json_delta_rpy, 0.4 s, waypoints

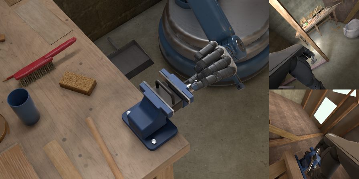R 514 -699 778, -5 -100 5, 55 1 84, 56, tips 11 11 173, 19 114 177, 9 62 105, -14 57 93, -30 55 85. L 501 -94 944, 0 0 -100, -100 0 0, 136, tips 21 16 175, 30 -148 177, 6 -149 178, -18 -150 173, -40 -147 146. Camera 950 -1136 1654, -51 30 -81, 64 76 -12

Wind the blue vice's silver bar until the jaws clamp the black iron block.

{"right": {"position": {"x": -8.7, "y": -2.3, "z": 0.0}, "rotation": {"roll": 0.0, "pitch": 10.0, "yaw": 0.7}, "grip": 0.50, "thumb": {"thumb_x": 8.4, "thumb_y": -5.4, "thumb_z": 1.3}, "index": {"index_x": -9.2, "index_y": 6.8, "index_z": -0.8}, "middle": {"middle_x": 0.0, "middle_y": 0.1, "middle_z": 0.5}, "ring": {"ring_x": -0.1, "ring_y": 0.0, "ring_z": 0.0}, "little": {"little_x": 0.3, "little_y": 0.0, "little_z": 0.1}}, "left": {"position": {"x": -0.2, "y": 0.1, "z": -0.5}, "thumb": {"thumb_x": 0.0, "thumb_y": -0.1, "thumb_z": 0.0}}}
